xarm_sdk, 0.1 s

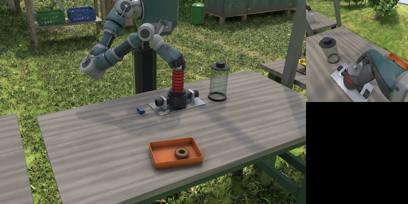R 393 -10 206, -20 42 -88, 90 43 0, 29, tips 16 15 124, 15 72 125, 7 45 63, -10 43 56, -22 42 51. Base. Camera 1605 -613 738, -82 32 -47, 37 93 -1
arm.set_servo_cartesian([393.1, -10.5, 205.9, 179.8, -27.8, 115.3])
arm.set_gripper_position(253)
arm.move_thumb(16.0, 15.0, 124.2)
arm.move_index(15.1, 72.4, 125.1)
arm.move_middle(6.7, 44.7, 62.6)
arm.move_ring(-10.0, 43.3, 55.8)
arm.move_little(-21.6, 41.6, 51.3)
base.move(0.0, 0.0, 0.0)

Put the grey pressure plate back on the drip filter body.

arm.set_servo_cartesian([393.3, -9.9, 206.0, 179.8, -27.8, 115.3])
arm.set_gripper_position(117)
arm.move_thumb(16.7, 30.0, 121.8)
arm.move_index(16.6, 58.4, 122.2)
arm.move_middle(6.7, 44.7, 62.7)
arm.move_ring(-10.2, 43.7, 55.6)
arm.move_little(-21.2, 41.5, 51.4)
